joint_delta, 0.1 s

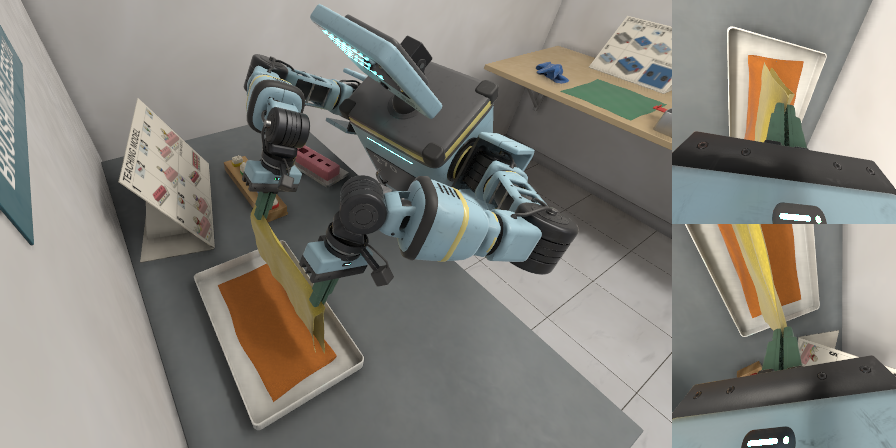R joints 148 10 -96 80 94 -89 -10, 587 -16 208, 36 -7 -93, 91 -17 37, 2. L joints 144 41 -94 86 -86 84 -55, 633 242 209, 35 -7 -93, 92 -16 36, 3. Torso joints 324. Base. Camera 867 520 751, -50 -52 -70, -75 66 4

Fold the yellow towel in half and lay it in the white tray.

R494475466421457543449502 L478456500416461442462502 B500500500
